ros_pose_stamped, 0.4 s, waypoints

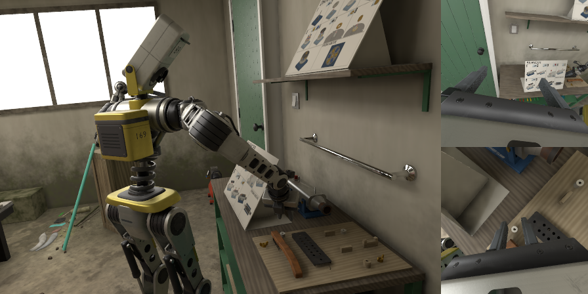R 160 -497 86, 51 6 -86, 9 -100 -1, 29. L 403 257 519, 51 -80 -30, -86 -49 -14, 110. Base. Camera -710 -820 552, 82 53 -21, 53 -84 -9
right_pose: {position: {x: 0.1599, y: -0.4966, z: 0.0856}, orientation: {x: -0.963, y: -0.040, z: -0.264, w: 0.018}}
right_gripper: {position: 0.0294}
left_pose: {position: {x: 0.4025, y: 0.2568, z: 0.5190}, orientation: {x: 0.676, y: -0.440, z: 0.538, w: 0.245}}
left_gripper: {position: 0.1100}
base: {forward: 0.0000, left: 0.0000, turn_left: 0.000}

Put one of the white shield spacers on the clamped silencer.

right_pose: {position: {x: 0.1501, y: -0.4847, z: 0.0666}, orientation: {x: -0.963, y: -0.040, z: -0.267, w: 0.019}}
left_pose: {position: {x: 0.4019, y: 0.2576, z: 0.5190}, orientation: {x: 0.676, y: -0.440, z: 0.538, w: 0.245}}
